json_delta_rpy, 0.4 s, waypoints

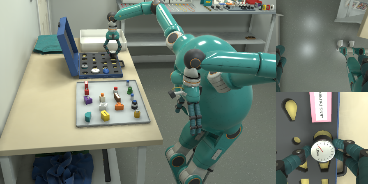R 331 -672 72, 0 1 -100, -99 14 0, 37, tips 0 -27 145, 12 26 147, -12 27 147. L 325 425 212, 1 0 -100, 0 -100 0, 126, tips 0 75 145, 12 -74 147, -12 -74 147. Base. Camera 812 1285 827, -29 -84 -46, -95 31 4

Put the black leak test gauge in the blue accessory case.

{"right": {"position": {"x": -0.6, "y": -1.9, "z": -6.0}, "rotation": {"roll": -0.3, "pitch": 0.0, "yaw": 0.2}, "grip": 0.18, "thumb": {"thumb_x": 0.0, "thumb_y": 9.1, "thumb_z": -2.7}, "index": {"index_x": 0.0, "index_y": -6.3, "index_z": -1.6}, "middle": {"middle_x": 0.0, "middle_y": -7.9, "middle_z": -1.8}}, "left": {"position": {"x": -0.3, "y": -0.1, "z": -0.2}, "rotation": {"roll": -0.1, "pitch": 0.4, "yaw": 0.0}}, "base": {"forward": 0.0, "left": 0.1, "turn_left": 0.0}}
